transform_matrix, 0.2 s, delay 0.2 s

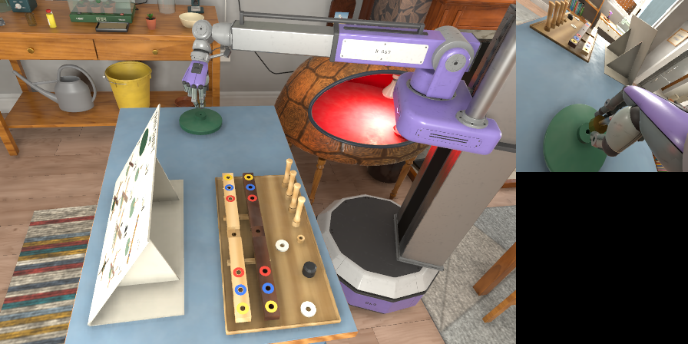R 826 184 92, -1 0 -100, -7 100 0, 24, tips 14 26 122, 24 65 123, 6 65 123, -8 28 65, -17 31 56. Camera 427 1177 730, 13 -73 -67, -97 -24 8
matrix: -0.997 -0.072 -0.008 0.826 -0.072 0.997 0.002 0.184 0.008 0.003 -1.000 0.092; gripper: 0.024; thumb: 0.014 0.026 0.122; index: 0.024 0.065 0.123; middle: 0.006 0.065 0.123; ring: -0.008 0.028 0.065; little: -0.017 0.031 0.056

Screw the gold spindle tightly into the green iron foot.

matrix: -0.997 -0.082 -0.001 0.829 -0.082 0.997 0.005 0.181 0.000 0.005 -1.000 0.079; gripper: 0.009; thumb: 0.017 0.048 0.114; index: 0.022 0.052 0.120; middle: 0.006 0.057 0.119; ring: -0.008 0.028 0.063; little: -0.017 0.031 0.058
